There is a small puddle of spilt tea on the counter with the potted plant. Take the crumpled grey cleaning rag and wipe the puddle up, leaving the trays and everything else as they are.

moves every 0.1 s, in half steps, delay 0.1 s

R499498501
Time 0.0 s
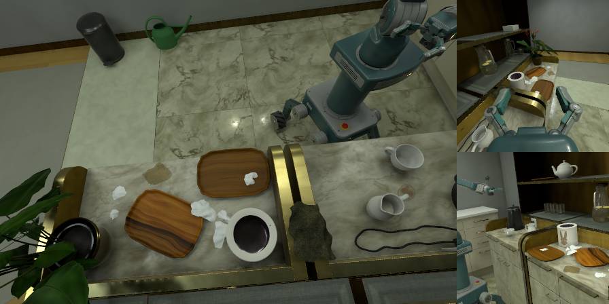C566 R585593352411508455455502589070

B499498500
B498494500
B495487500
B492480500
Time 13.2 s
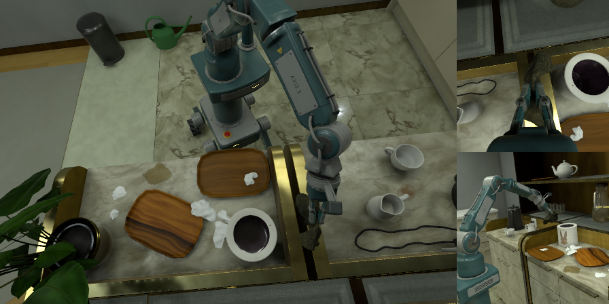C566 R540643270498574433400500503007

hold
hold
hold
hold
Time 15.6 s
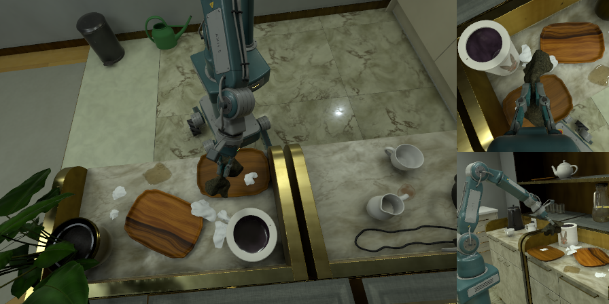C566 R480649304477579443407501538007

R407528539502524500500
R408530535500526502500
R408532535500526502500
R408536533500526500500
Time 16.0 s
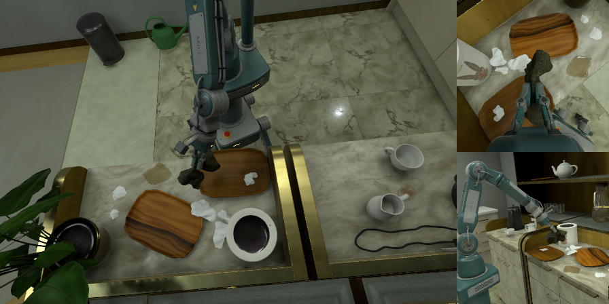C566 R460656311467580449416500554006

R408536533500526500500
R410538532500526500500
R416542530500526502500
R432554525500520502500
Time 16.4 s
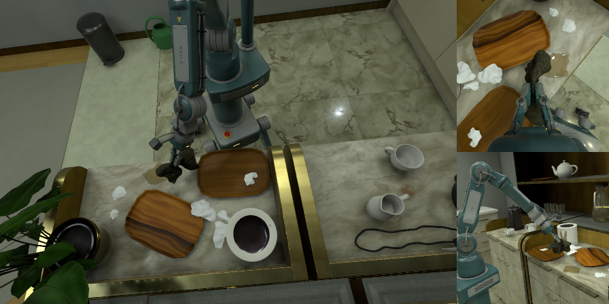C566 R440665318459580456428500569006

R451568518500514500500
R473578510500508500500
R490580505
R500570502
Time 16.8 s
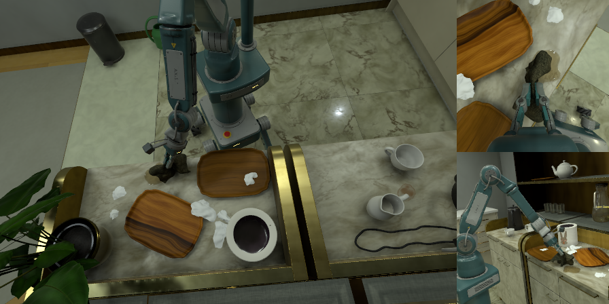C566 R431681321454580461434500576006

R502556502
R502542502
R500530502
R500514502
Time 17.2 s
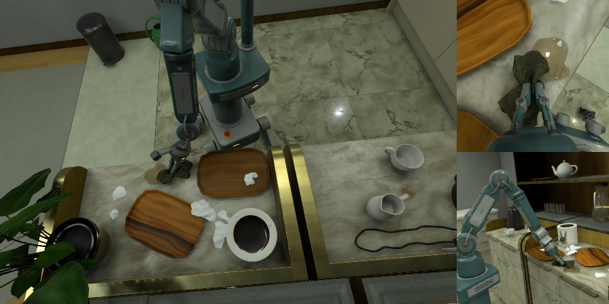C566 R431693321454580460434500576006

hold
R500508502
hold
R496506504
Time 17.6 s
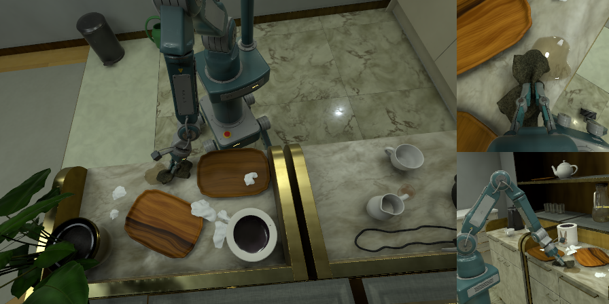C566 R431694321454579460435500576006

R483506517
R464506531
R444504530
R429504523
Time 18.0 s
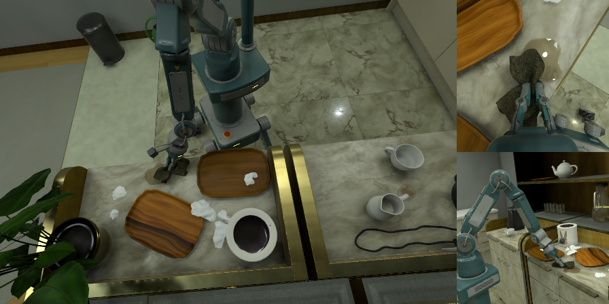C566 R426693325454579460434500575006

R423504511
R422504502
R421504496
R425504491
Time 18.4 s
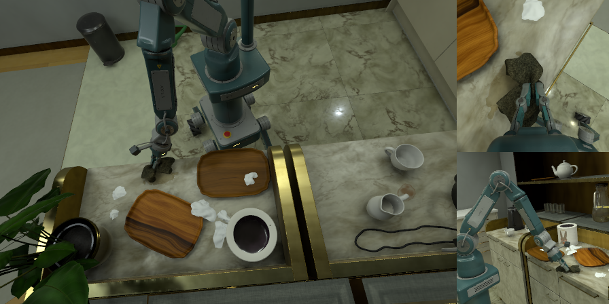C566 R411693326455579460434500575006

R444504476
R467506458
R492504442
R514504437
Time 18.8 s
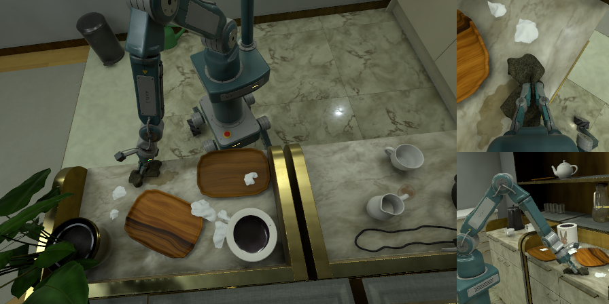C566 R401693320454579460434500576006

R537504451
R556504474
R570504491
R576504503
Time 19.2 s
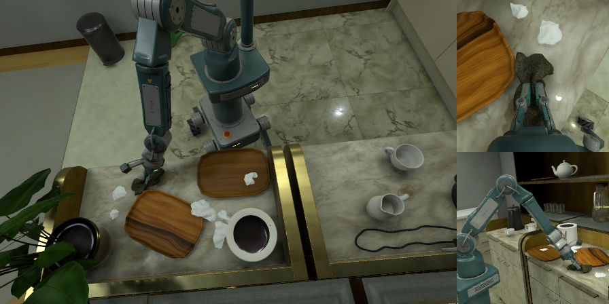C566 R410694311454579460435500576006

R579502508
R577502511
R567502517
R554502526
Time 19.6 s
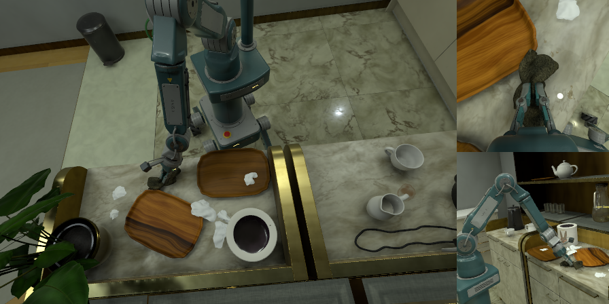C566 R425694312454579460435500576006

R527502544
R498500554
R467500542
R445500522
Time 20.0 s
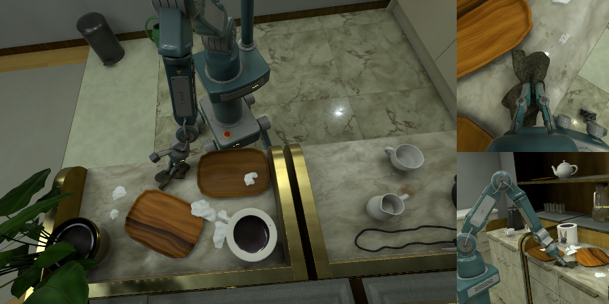C566 R429694321454579460434500575006

R430500507
R424500499
R423500495
R425500493
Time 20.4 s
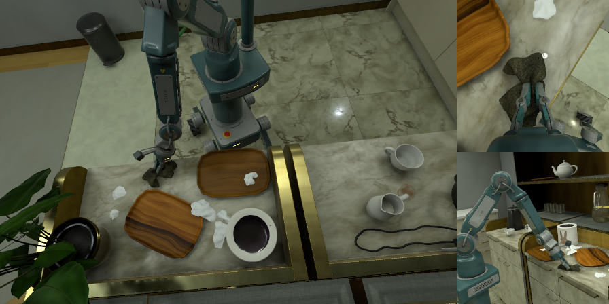C566 R414694322454580460434500575006

R435502487
R451500481
R482500471
R511500463
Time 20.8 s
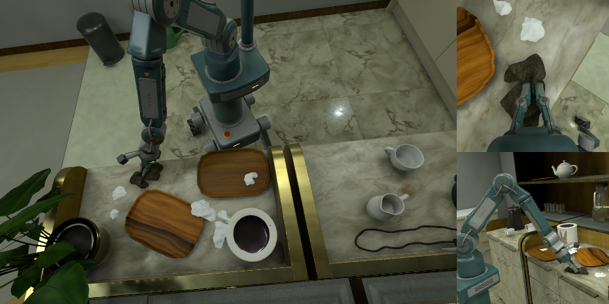C566 R403694318454580460434500576006

R540500475
R560500496
R571500509
R573498513
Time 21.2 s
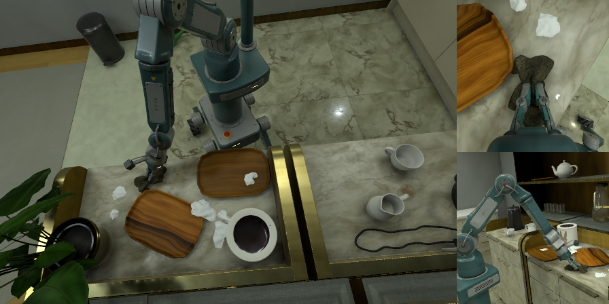C566 R412694315454579460435500576006

R569488511
R559472508
R538446497
R521424488
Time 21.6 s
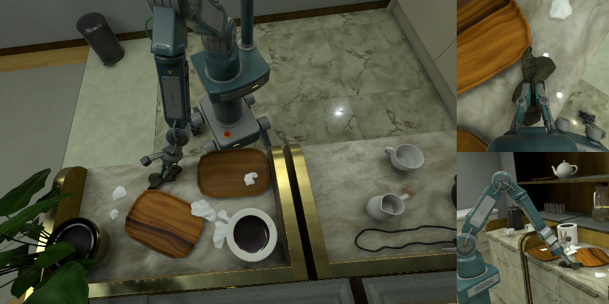C566 R425690316454580461434500576006

R514414477500496500500
R518412469500492500500
R525414456498488500500
R530416446498484500500
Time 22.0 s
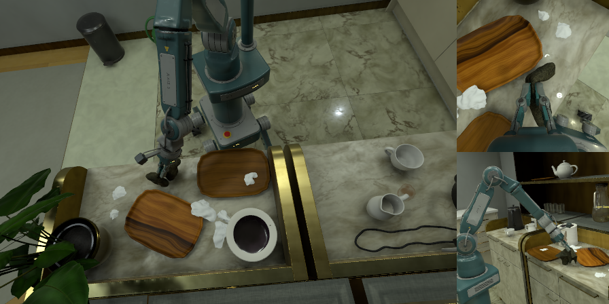C566 R429672310456579459432500573006

R532420442500482502500
R530426444500482502500
R525442456498484500500
R516458471498488500500
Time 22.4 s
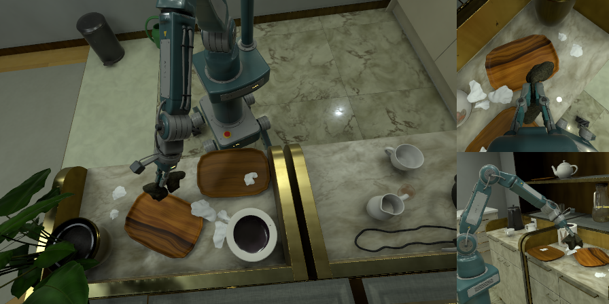C566 R437655297461579452422500563006

R509476485
hold
hold
hold
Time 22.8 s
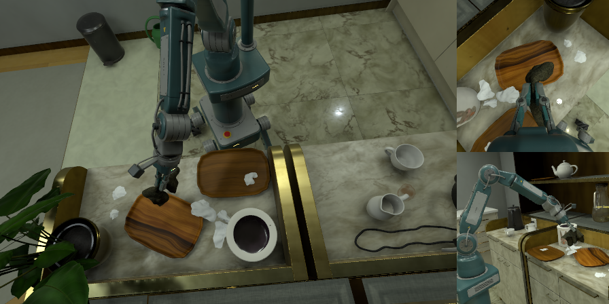C566 R438652294462579451421500561006

hold
hold
hold
hold
